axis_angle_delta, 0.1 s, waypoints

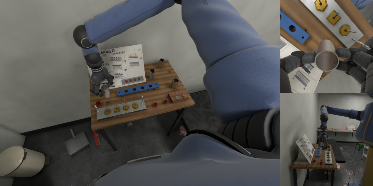R 659 -9 161, 2 0 -100, -53 85 -1, 36, tips 0 -31 158, 15 28 160, -15 27 160. Head -22 53. Camera 126 -32 783, 55 -23 -81, -38 -92 0

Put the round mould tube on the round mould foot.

position: -4.4 2.0 4.4; rotation: -0.01 0.02 1.00 26.7; gripper: 2.2; thumb: 0.0 0.9 -0.3; index: 0.0 -0.8 -0.3; middle: 0.0 -0.7 -0.3
head: 0.2 -0.6
